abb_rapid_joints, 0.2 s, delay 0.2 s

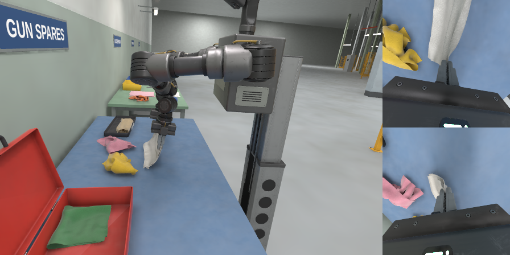R joints 83 40 -116 122 -63 -28 70, 416 -259 897, 14 2 -99, -98 -14 -14, 3. L joints 84 -12 -115 100 -71 -17 121, 383 -39 897, 13 1 -99, -98 -14 -13, 2. Torso joints 840. Base. Camera 312 1004 1351, -7 -95 -32, -100 4 7
T_ROB_R: MoveAbsJ [83.4,39.6,-116.4,122.0,-63.2,-27.8,69.8], vmax, fine, tool0;
T_ROB_R: g_MoveTo 2.7;
T_ROB_L: MoveAbsJ [83.7,-12.2,-115.1,100.1,-71.3,-17.0,120.8], vmax, fine, tool0;
T_ROB_L: g_MoveTo 2.4;
Set_torso [839.7];
Set_base [0.0,0.0,0.0];

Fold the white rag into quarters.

T_ROB_R: MoveAbsJ [77.7,41.3,-119.5,125.0,-58.6,-38.4,68.5], vmax, fine, tool0;
T_ROB_R: g_MoveTo 4.0;
T_ROB_L: MoveAbsJ [78.9,-17.1,-119.3,100.7,-73.1,-23.8,127.8], vmax, fine, tool0;
T_ROB_L: g_MoveTo 0.0;
Set_torso [841.5];
